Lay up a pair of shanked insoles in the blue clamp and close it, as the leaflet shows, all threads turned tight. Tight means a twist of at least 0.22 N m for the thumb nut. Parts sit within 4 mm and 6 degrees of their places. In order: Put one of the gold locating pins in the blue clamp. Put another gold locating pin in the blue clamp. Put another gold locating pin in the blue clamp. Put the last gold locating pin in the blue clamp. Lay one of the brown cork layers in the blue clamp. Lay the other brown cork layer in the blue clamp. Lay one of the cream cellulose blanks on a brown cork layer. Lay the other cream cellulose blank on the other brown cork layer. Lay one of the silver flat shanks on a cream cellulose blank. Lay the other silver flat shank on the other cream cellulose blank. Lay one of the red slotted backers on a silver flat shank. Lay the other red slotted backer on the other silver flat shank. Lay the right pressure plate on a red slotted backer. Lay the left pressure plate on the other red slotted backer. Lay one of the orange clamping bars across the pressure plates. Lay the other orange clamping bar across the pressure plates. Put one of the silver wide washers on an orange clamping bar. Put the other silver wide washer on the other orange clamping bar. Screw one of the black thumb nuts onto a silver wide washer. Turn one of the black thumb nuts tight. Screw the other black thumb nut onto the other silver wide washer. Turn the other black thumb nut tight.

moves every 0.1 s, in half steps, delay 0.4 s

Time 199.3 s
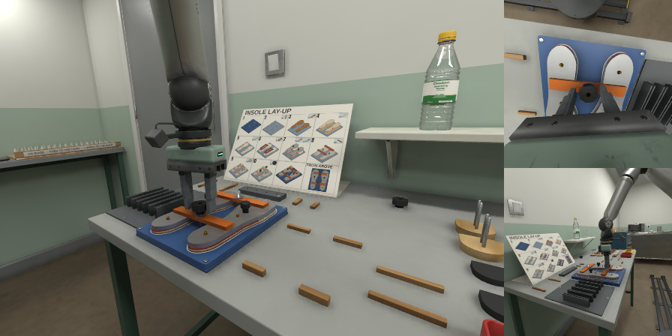C512 R472550364500600500406500533044e470418312

R501500498500390500500
R500500500502392501500
R500500500502392501500
R501502498500390500500
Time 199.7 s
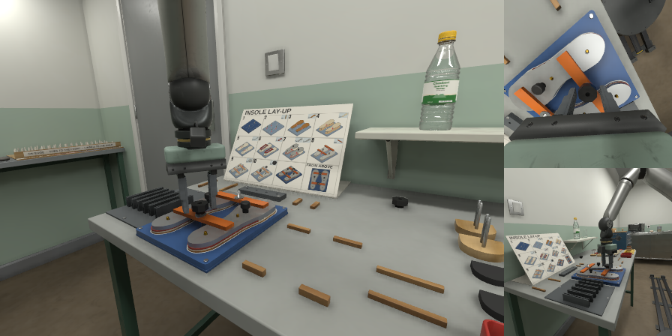C512 R472550364500600499412499452044e478420309

R500502500500394500500
R499500502500410500500e537524486
R500500500500430500500
R500500500500462500500
